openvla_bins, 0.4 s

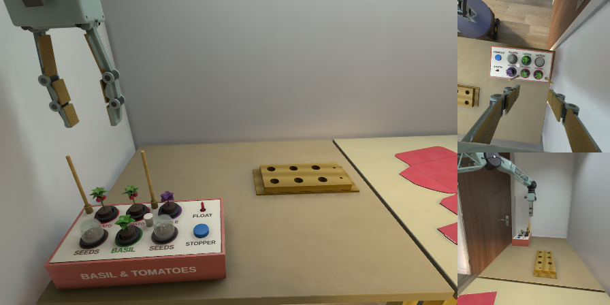R -281 -80 517, 4 87 48, -100 4 1, 80. Base. Camera 487, -4 -87 -48

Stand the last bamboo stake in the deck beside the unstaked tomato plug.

done
